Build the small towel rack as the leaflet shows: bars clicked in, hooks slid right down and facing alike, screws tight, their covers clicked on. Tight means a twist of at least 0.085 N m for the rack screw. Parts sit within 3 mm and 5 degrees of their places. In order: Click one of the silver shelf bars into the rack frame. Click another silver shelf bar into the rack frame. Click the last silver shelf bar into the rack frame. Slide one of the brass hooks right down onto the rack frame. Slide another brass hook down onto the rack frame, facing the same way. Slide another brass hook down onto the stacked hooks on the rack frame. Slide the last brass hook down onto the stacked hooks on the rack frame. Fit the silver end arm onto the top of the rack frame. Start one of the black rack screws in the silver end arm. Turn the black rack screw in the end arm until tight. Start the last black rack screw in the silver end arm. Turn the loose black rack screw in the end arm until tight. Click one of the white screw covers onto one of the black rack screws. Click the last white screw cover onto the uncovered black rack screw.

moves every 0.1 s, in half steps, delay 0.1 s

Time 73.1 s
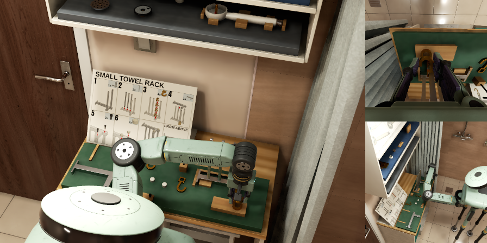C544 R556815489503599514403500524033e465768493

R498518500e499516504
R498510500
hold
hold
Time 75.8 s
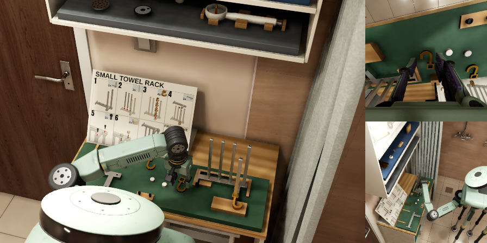C544 R506819511507599513409501542044e418780478

hold
hold
hold
R500518498
R500536498
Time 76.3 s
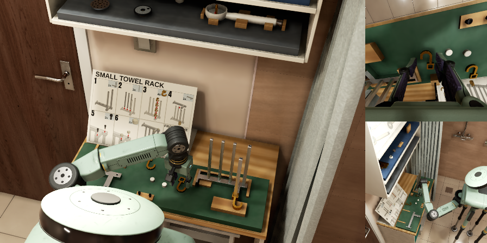C544 R507819511506599513409500542044e419780478

R500542500
R500530500
R500520500
R500510500
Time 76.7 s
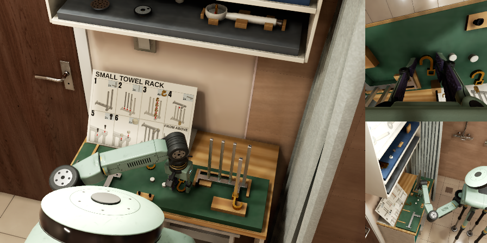C544 R507827511506599513409500542044e418784478

hold
R500502500500500500460
R500502500500500500460
R500502500500500500460
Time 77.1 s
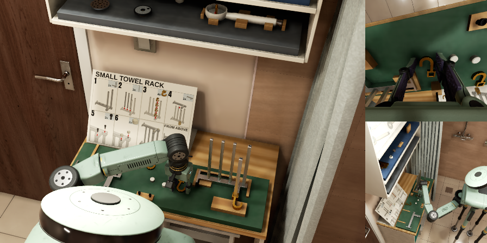C544 R507827511506599513409500542043e418784478

R500502500498500500460
R502504498498500500465
hold
hold
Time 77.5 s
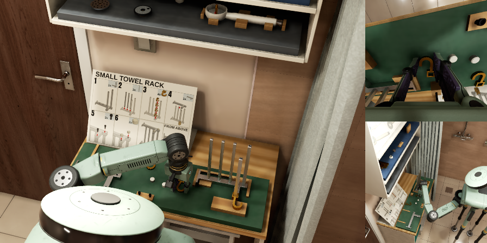C544 R506827511505599513409500542033e418784478

hold
hold
hold
R505466497
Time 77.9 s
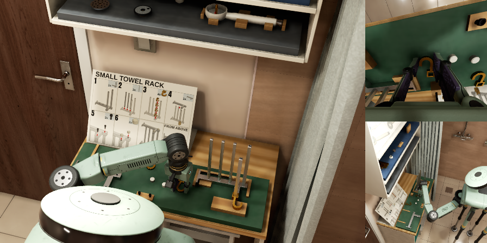C544 R506827511505599513409500542033e418784478

R513428494500498500500
R537400484500492500500e533426510
R560400471500488500500e551400509
R574396468500486498500e565400509
